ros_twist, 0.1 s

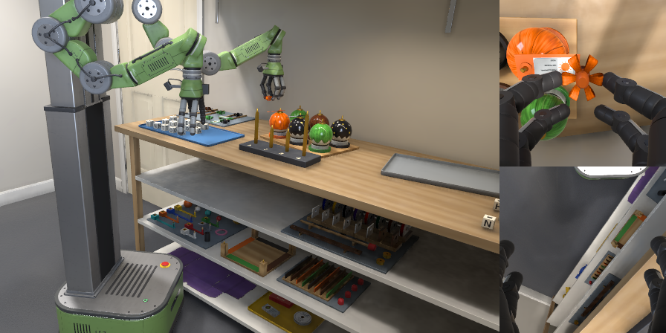R 350 -168 160, 0 0 -100, 0 100 0, 126, tips 18 -74 147, 18 74 147, -18 74 147, -18 -74 147. L 571 389 176, 0 0 -100, -71 71 0, 35, tips 18 25 146, 18 -26 146, -18 -21 145, -18 20 145. Base. Camera 668 -1439 478, -9 94 -33, 99 11 4

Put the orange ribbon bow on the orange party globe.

right_twist: {linear: {x: 0.000, y: 0.000, z: 0.000}, angular: {x: 0.00, y: 0.00, z: 0.00}}
right_gripper: {position: 0.126}
right_thumb: {thumb_x: 0.000, thumb_y: 0.000, thumb_z: 0.000}
right_index: {index_x: 0.000, index_y: 0.000, index_z: 0.000}
right_middle: {middle_x: 0.000, middle_y: 0.000, middle_z: 0.000}
right_ring: {ring_x: 0.000, ring_y: 0.000, ring_z: 0.000}
left_twist: {linear: {x: 0.015, y: -0.013, z: -0.001}, angular: {x: 0.00, y: 0.00, z: 0.00}}
left_gripper: {position: 0.021}
left_thumb: {thumb_x: 0.000, thumb_y: 0.000, thumb_z: 0.000}
left_index: {index_x: 0.000, index_y: 0.000, index_z: 0.000}
left_middle: {middle_x: 0.000, middle_y: 0.000, middle_z: 0.000}
left_ring: {ring_x: 0.000, ring_y: 0.000, ring_z: 0.000}
cmd_vel: {linear: {x: 0.000, y: 0.000}, angular: {z: 0.00}}
